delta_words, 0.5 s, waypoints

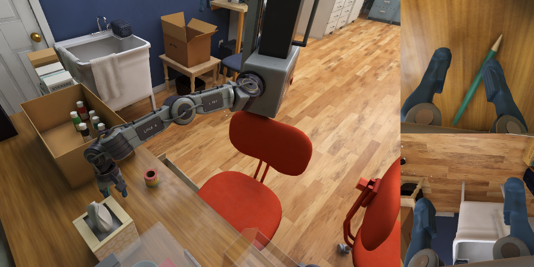R 25 302 1316, 0 100 0, -46 0 -89, 72. L -273 654 439, 9 99 -15, -87 0 -49, 33. Base. Camera 691, 0 66 75, 100 0 0

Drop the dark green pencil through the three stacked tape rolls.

R right 0 L left 27 down 21 away 12 cw 6 open 3 B500500500
